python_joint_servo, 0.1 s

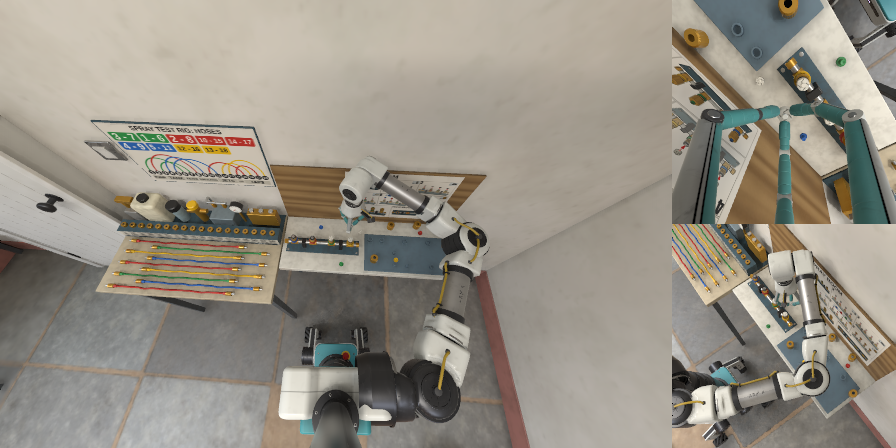R joints 95 30 -77 91 -95 101 132, 571 -58 148, 9 -1 -100, -29 96 -3, 14, tips 0 -13 198, 13 7 198, -10 7 199. Torso joints 281. Base. Camera 125 -6 980, 47 1 -88, 1 -100 0
arm.servo_j([1.655, 0.532, -1.335, 1.582, -1.666, 1.761, 2.306])
arm.gripper.move(0.014)
arm.move_thumb(0.000, -0.013, 0.198)
arm.move_index(0.013, 0.007, 0.198)
arm.move_middle(-0.010, 0.007, 0.199)
torso.move(0.281)
base.move(0.000, 0.000, 0.000)

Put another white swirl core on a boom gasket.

arm.servo_j([1.663, 0.375, -1.344, 1.525, -1.667, 1.768, 2.407])
arm.gripper.move(0.001)
arm.move_thumb(0.000, 0.003, 0.193)
arm.move_index(-0.008, -0.005, 0.190)
arm.move_middle(0.011, -0.006, 0.190)
